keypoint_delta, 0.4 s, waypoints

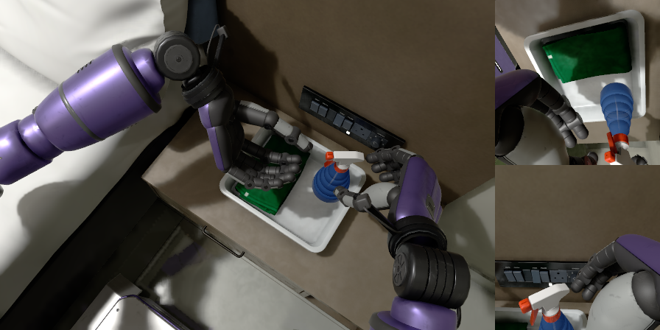R 256 809 304, -37 82 43, 76 0 65, 87, tips 26 25 218, 37 138 219, 7 139 219, -22 140 213, -48 143 191. L 106 774 349, 93 19 -31, 28 -92 29, 32, tips 26 -52 218, 36 -111 219, 7 -111 219, -22 -112 213, -48 -115 191. Camera 1014, 0 92 38, 100 0 0

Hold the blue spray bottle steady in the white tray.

R491523514508500506493500493t500505500i500495500m500495500r500495500l500494500 L505501500500496501498504498t500500500i500501500m500500500l500500500
